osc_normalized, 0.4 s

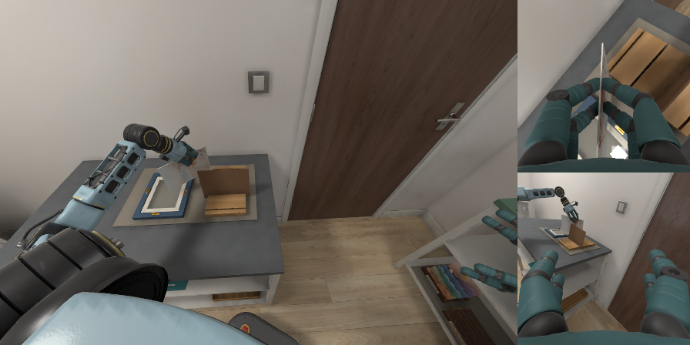R 444 -305 297, 35 94 -7, 91 -32 25, 112, tips 19 -66 131, 19 66 131, -19 66 131, -19 -66 131. L 492 510 178, 61 -1 -79, -32 -92 -23, 0, tips 19 3 130, 19 -8 130, -19 -7 131, -19 4 130. Base. Head 26 46. Camera 125 35 641, 62 30 -72, 44 -90 0

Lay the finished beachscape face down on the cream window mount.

[0.000, 0.000, 0.000, 0.000, 0.000, 0.000, -1.00, 0.000, 0.000, 0.000, 0.000, 0.000, 0.000, 0.000, 0.000, 0.000, 0.000, 0.000, 0.000, -0.209, 0.273, -0.001, 0.046, -0.034, 0.439, 1.00, 0.000, 0.000, 0.000, 0.000, 0.000, 0.000, 0.000, 0.000, 0.000, 0.000, 0.000, 0.000, 0.000, 0.000, 0.000, 0.000, 0.000]
